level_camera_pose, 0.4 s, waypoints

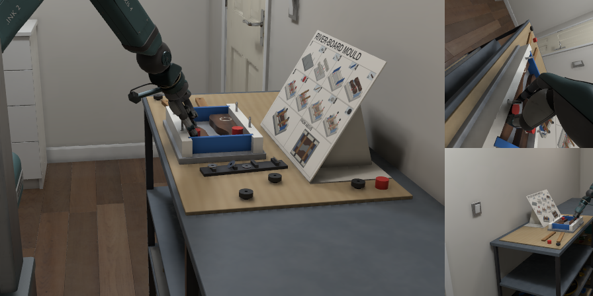R -61 470 1453, 45 89 -7, 3 6 100, 14, tips 15 25 125, 15 65 126, 7 45 62. Base. Camera 1405, 1 34 94, 100 -2 0
R485618613545589493503506600014t500500500i500500500m500500500 B500500500

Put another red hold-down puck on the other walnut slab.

R485618613545589493503506600024t500495499i500508499m500498506
